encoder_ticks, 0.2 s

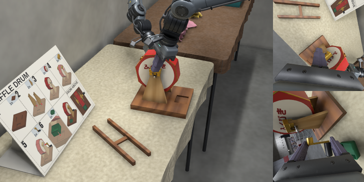R joints 12 45 -72 98 -17 4 -78, 264 -37 108, 12 83 -55, 0 -55 -84, 76. L joints 68 46 -95 102 -53 -14 -53, 462 151 228, 13 -31 -94, -22 -94 27, 0. Torso joints 604. Base. Camera 1163 949 814, -51 -67 -54, -79 61 0
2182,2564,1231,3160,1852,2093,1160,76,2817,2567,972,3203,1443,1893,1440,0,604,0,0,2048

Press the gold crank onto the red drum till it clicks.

2222,2512,1223,3032,1794,2321,1143,66,2777,2520,966,3066,1462,2046,1452,0,603,0,0,2048
